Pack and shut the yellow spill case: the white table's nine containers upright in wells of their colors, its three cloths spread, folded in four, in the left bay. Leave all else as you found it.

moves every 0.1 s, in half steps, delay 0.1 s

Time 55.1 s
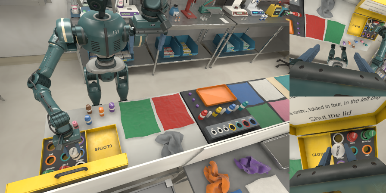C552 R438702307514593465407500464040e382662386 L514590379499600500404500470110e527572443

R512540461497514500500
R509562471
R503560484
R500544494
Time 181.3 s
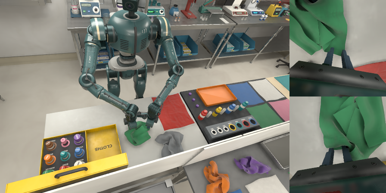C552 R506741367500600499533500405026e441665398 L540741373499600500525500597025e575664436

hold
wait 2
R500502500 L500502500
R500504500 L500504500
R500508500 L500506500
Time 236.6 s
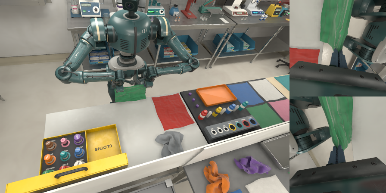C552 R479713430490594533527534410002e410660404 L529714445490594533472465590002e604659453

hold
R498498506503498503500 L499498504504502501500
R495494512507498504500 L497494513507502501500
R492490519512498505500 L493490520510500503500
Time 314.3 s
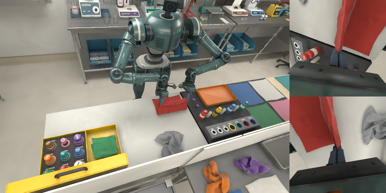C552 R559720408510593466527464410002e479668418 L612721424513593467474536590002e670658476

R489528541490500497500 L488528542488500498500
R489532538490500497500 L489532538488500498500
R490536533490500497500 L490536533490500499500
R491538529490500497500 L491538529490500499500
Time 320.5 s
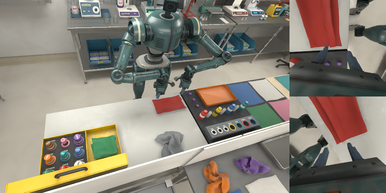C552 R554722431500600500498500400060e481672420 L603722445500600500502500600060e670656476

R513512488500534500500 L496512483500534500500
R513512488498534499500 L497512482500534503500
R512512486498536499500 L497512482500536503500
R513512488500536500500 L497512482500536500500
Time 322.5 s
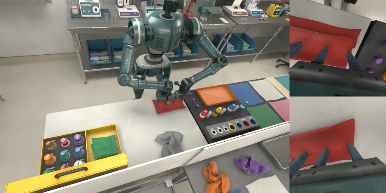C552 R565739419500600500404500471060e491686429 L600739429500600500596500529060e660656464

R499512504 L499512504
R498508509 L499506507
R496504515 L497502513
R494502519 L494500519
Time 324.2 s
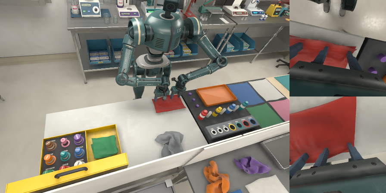C552 R562741432500600500404500472060e487690434 L596741442500600500596500528060e661660467

R493500523e494500500 L493500523
R493498523 L493498523
R493494520 L495494522
R494490519 L496490517
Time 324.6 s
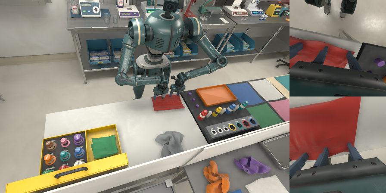C552 R560741437500600500404500472060e486690435 L595741447499600500596501528060e662660468

R497482513 L497482513
R498474509 L498474509
R497480503 L499480504
hold
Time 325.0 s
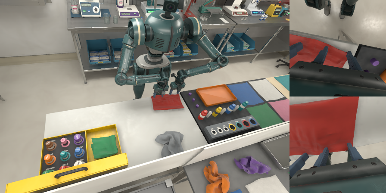C552 R560737439500600500404500472060e485690435 L594737449499600500596501528060e663659469

R500500500
hold
R500500500500500500512 L501498498500500500512
R500492500 L503484497
R501480498 L502468491501500498500
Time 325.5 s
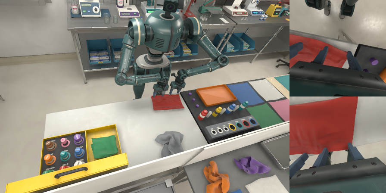C552 R560736440500600500404500472064e485690435 L594736450499600500596501528060e663659469

R503468500502500501500 L506456474
R503460500 L510454454503500500500
R507458498496500499500e515482476 L515466436506498500500
R514460499491500498500e518472466 L514480428506500500500
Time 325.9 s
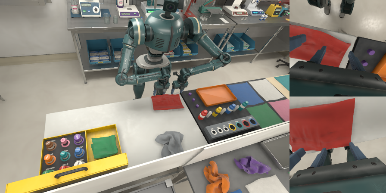C552 R560729439500600500404500472072e487689433 L596727442500600501596500528072e664653467

R526470501491500498500e531472466 L515488424504500501500
R537480503493500499500e541476470 L512488424506500502500
R543490505496500499500e546478473 L500488426
R543496508e547478479 L479490429503500500500
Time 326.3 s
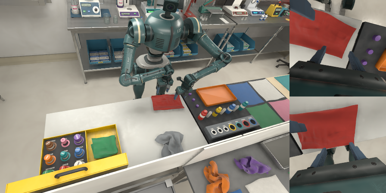C552 R566723440501600494404499472072e493684426 L599724426499600506596500528072e661650463

R543500508e546488489 L456496444503500500500
R540500508 L438498458
R532500509 L447500473
R522500505 L463500485
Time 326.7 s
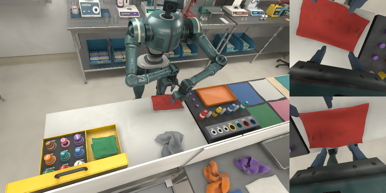C552 R575723442501600494404500472072e503681424 L589723414498600508596499528072e650650454

R512500502 L482500493
hold
hold
R500510500500502500500 L496510502499502502500
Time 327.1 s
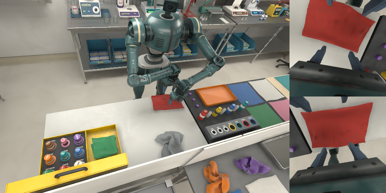C552 R577723442501600494404500472072e506681424 L586723413499600507596499528072e646651452

R500520503500504500500 L490520505499506502500e493504496
R498530506500508500500 L485532508500508500500
R498538506498510499500 L481538507500510500500
R498542506498510499500 L479542509500512500500
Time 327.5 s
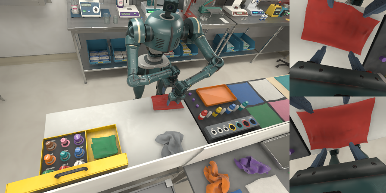C552 R577728443501600494403500477072e505683425 L583728414499600507597500524072e644652451

R499540507500510500500 L479540509499512502500
R499532504500508500500 L486532507499510502500
R499522504500506500500 L490522505
R499510502 L495510503
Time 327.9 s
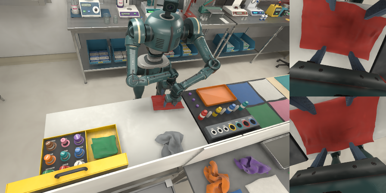C552 R577736444501600493401500483072e504687428 L580736416498600507599500516072e640657451

hold
hold
hold
R500504500 L500504500
R500510500 L500510500500502500500
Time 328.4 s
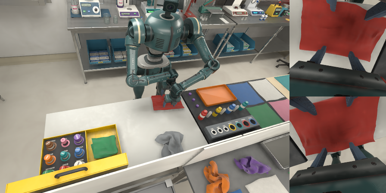C552 R577736444501600493401500484072e504687429 L579736416498600507599500516072e640658451

R502518501 L500516500
R502520501 L500518500
R502516501 L500516500501500498500
R500510500501502498500 L500510500
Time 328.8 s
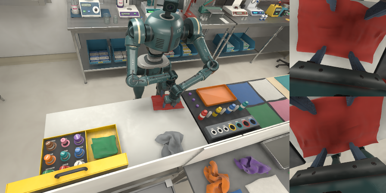C552 R577740444501600493401500484072e504688430 L579740416499600507599500515072e639659451

L500504500
hold
hold
R500502500 L500502500
R500506500 L500506500
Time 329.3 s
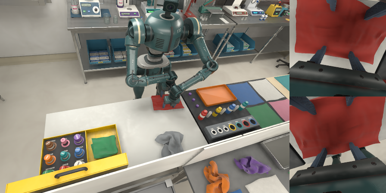C552 R577741444501600494401500485072e503688430 L579741416499600507599500515072e638660451

R500508500 L500508500
R501510498 L500510500
R501510498
R500510500 L502506501
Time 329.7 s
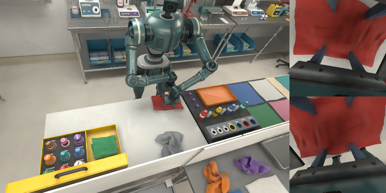C552 R577742444501600494401500485072e503689431 L579742416499600507599500515072e638661451

hold
L502508501
R500508500
L502510501
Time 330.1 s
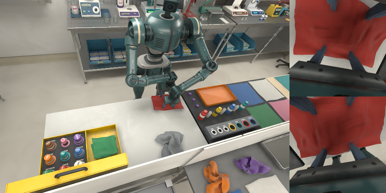C552 R577742444501600493401500485072e504689431 L579742416499600507599500515072e638661451

hold
hold
R500508500500500500492 L502508501500500500493
hold
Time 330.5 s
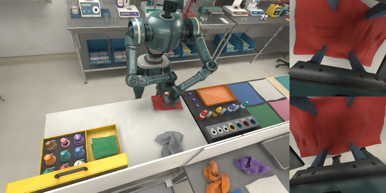C552 R577742444501600493401500485072e504689431 L579742416499600507599500515071e638661451

hold
hold
R498508499500500500496 L503508503501500498496
L503510503
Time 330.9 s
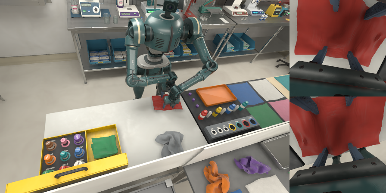C552 R577742444501600493401500484064e504689431 L579742416498600506599501515065e638661451

hold
hold
R498508499500500500494 L503508503503500497494
hold
L504510501
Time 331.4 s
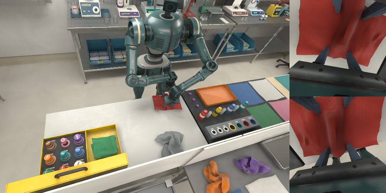C552 R577742444502600493401500484055e504689431 L579742416499600506599500515055e638661451

hold
R498508499500500500495 L504510501501500498495
hold
hold
hold
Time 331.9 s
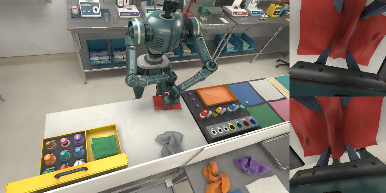C552 R577742444502600493401500484050e504689431 L579742416498600506599501515050e638661451

R498508499500500500494 L503508503501500498494
hold
L503510503
hold
R500510500500500500495 L503510503503500497495
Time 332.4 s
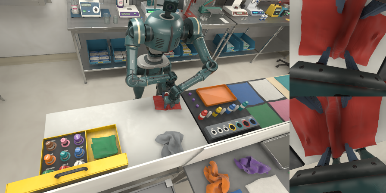C552 R577742444502600493401500484044e503689431 L579742416498600506599501515045e638661451

hold
R497508500
hold
R499508502500500500495 L504510501501500498494
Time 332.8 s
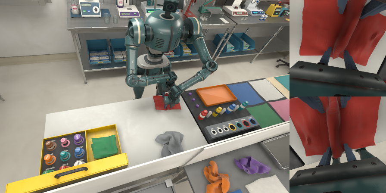C552 R577742444502600493401501484040e504689431 L579742416499600506599500515040e638661451

R499510502
hold
hold
R500508500502500501494 L504508501501498498495
hold
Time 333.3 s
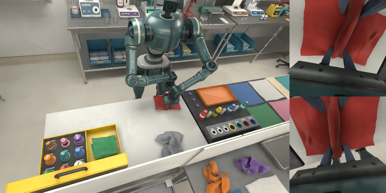C552 R577742444502600493401501484035e504689431 L579742416499600506599500515034e638661451

L503510503501500498500
hold
R498510499500500500495 L503510503501500498494
hold
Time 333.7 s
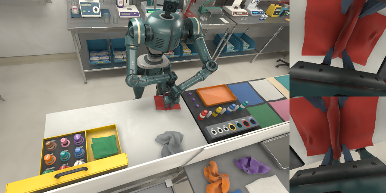C552 R577742444501600493401500484029e504689431 L579742416499600506599500515030e638661451

R497508500
hold
R497510500500502500495 L504510501501500498494
hold
hold
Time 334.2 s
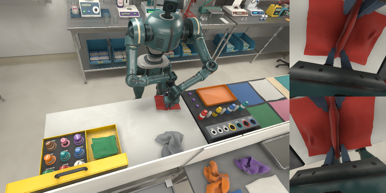C552 R577742444502600493401501485020e504689431 L579742416499600506599500515019e638661451

L503508503
R497508500502500501494 L503508503503500500494
L504510501
R498508499500500500500
hold
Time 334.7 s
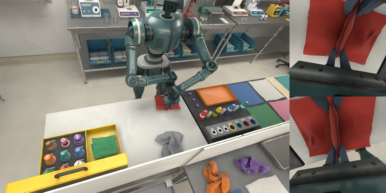C552 R577742444502600493401501484014e503689431 L579742416499600506599500515014e638661451

R500510500500500500496 L504510501501500498495
hold
hold
hold
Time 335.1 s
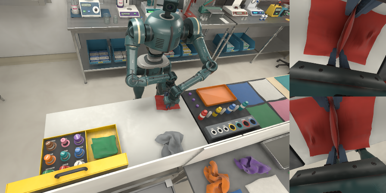C552 R577742444502600493401501484010e503689431 L579742416499600507599500515011e638661451

R497508500500500500496 L504510501501500498496
hold
R497508500502500501503
R497510500
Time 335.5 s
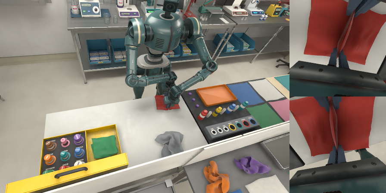C552 R577742444502600493401501484004e503689431 L579742416499600507599500515008e638661451

R500510500499500502495 L504508501
hold
L504510501
R497508500
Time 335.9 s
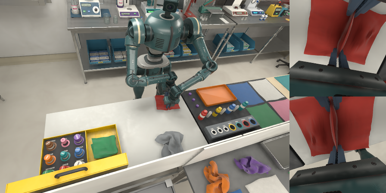C552 R577742444502600492401501484003e504689431 L579742416499600507599500515008e638661451

hold
hold
R497510500502500501500
hold
hold
hold
hold
hold
R497508500
hold
hold
R497510500
hold
L504508501
hold
L504510501
hold
R497508500
hold
R497510500
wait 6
R497508500
hold
R497510500
hold
hold
L504508501
hold
L504510501
R497508500
hold
hold
R497510500
hold
hold
hold
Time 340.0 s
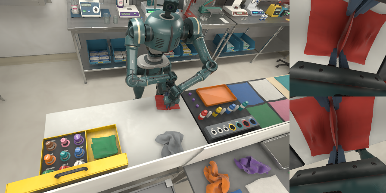C552 R577742444502600493401501484003e504689431 L579742416499600507599500515008e638661451

hold
hold
hold
R497508500
hold
hold
R497510500
L504508501
hold
hold
hold
hold
hold
hold
hold
L501500498500500500500
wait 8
L500500500500500500505
hold
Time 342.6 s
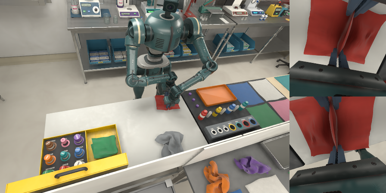C552 R577742444502600493401501484003e504689431 L579742416499600507599500515007e638661451

L501502498500500500497
L500502500500500500494
L500502500500500500495
hold
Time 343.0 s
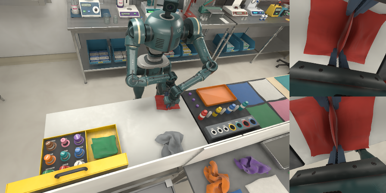C552 R577742444502600493401501484003e504689431 L579742416499600507599500515007e638661451

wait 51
R497508500
R497504500 L503504500
R497500500 L503500500
R498494499 L503494500
R500486497 L501486498
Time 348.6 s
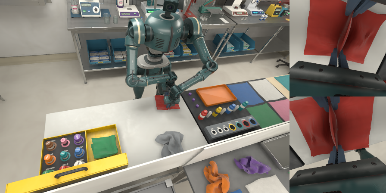C552 R577742444501600493401500484003e503689431 L579742416499600507599500515006e638661451

R501478496 L500478497500498500490
R502472494 L501472496
R502470494 L502470494
R502470494 L502470494
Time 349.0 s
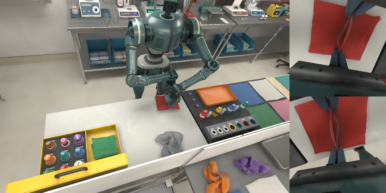C552 R577737443501600493401500484003e504688430 L580736416499600507599500516003e639659451

R501472493 L502472494
R501482496 L501482496
hold
hold
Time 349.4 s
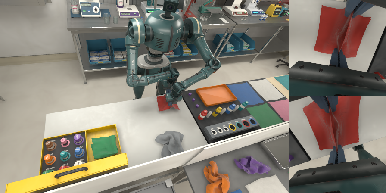C552 R578732442501600493401500484003e505686428 L580732415499600507599500516003e640656451

hold
R497486495500496500500 L501486496500496500500
R495470490500490500500 L504470493500490500500
R493462489500488500500 L506462490500488500500
R492464491500486500500 L506462490500486500500
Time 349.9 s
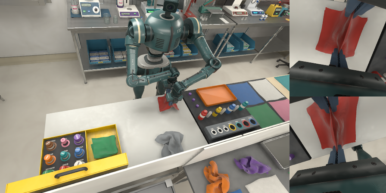C552 R577729441502600493402500481003e504685427 L580729414499600507598500519003e641655450

R491464489500484500500e492476478 L506464492500484500500
R491466489500482500500e492464469 L506468492500482500500
R489470488500478500500e492456467 L509470492500480500500
R489474488502476501500e488464474 L510472495500478500500
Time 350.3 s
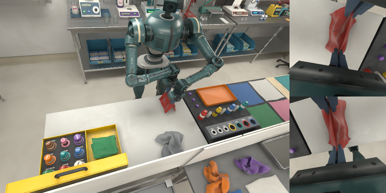C552 R575721439503600493405500469003e503679422 L582721412498600506595500530003e643651450

R486474488502476501500e486474483 L510472495500476500500
R486474488500476500500e485478487 L508474496501474498500
R486480488500474500500 L508480499501472498500
R488486490500470500500 L512486502498472499500
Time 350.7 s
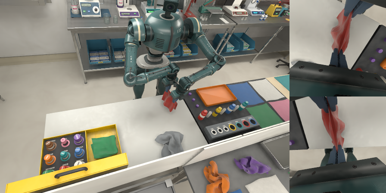C552 R572715436503600494412500453003e500673418 L584715411497600506588500547003e645648451

R486488488500470500500 L512490505498470499500
R485490490500470500500 L510490503500470500500
R486494488500470500500 L509494505500470500500e513494506
R488498487500470500500 L508498506500470500500e513494506
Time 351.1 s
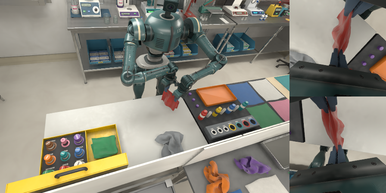C552 R570712434505600495424500435003e496669416 L586712412496600505576500565003e648648452

R488500487500470500500 L508500506500470500500
R488500487500470500500 L508500506500470500500
R489502485500470500500 L508500506500470500500
R489502485500470500500 L506500508498470499500
